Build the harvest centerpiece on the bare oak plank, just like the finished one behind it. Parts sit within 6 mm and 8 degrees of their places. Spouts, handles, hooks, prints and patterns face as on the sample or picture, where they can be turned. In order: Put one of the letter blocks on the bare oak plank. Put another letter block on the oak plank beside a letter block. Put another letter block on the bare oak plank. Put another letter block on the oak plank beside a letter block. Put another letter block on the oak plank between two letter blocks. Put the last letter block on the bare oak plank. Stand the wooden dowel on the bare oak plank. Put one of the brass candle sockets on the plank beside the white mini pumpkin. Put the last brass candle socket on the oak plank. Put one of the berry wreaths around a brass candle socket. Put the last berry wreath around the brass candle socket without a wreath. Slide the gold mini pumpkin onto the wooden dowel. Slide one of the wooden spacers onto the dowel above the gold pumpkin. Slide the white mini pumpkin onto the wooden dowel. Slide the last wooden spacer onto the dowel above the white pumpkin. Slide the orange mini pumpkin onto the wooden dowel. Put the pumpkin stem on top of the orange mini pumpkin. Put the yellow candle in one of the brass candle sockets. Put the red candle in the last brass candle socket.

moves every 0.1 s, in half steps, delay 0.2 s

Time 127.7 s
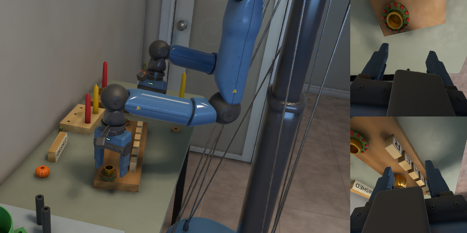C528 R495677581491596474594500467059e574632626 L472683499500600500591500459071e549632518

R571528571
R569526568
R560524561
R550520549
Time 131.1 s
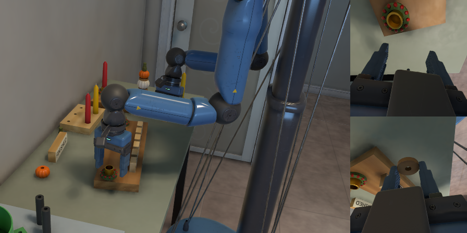C528 R507685592491596474594500467038e589630630 L472683499500600500591500459071e549632518

R432446436
R432446438
R432446438
R434446438
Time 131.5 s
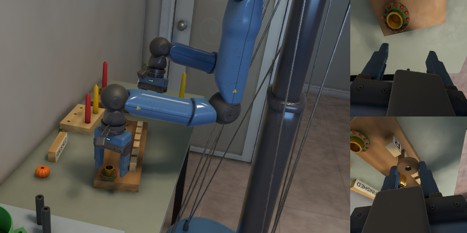C528 R491673578491596475594500467038e569632624 L472683499500600500591500459071e549632518

R441452443
R452462451
R467474465
R480486481
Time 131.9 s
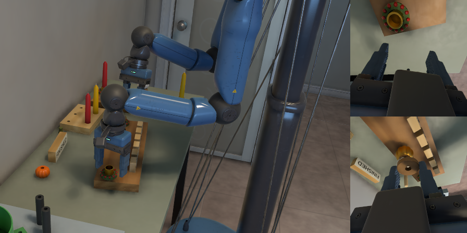C528 R477661565491596475594500467038e550630614 L472683499500600500591500459071e549632518

R491494491
hold
hold
hold
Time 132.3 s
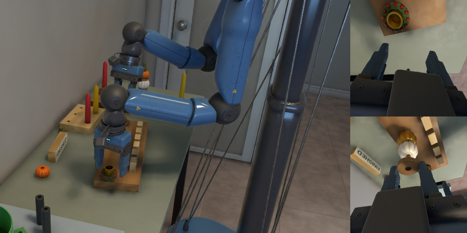C528 R472657559491596475594500467038e543628610 L472683499500600500591500459071e549632518

R497500490
R493500479
R490502470
R490506470
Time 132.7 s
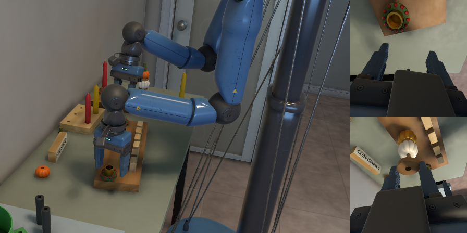C528 R471657558491596474594500467038e543628610 L472683499500600500591500459071e549632518

R493512479
R497516492
R498516498
R500514500
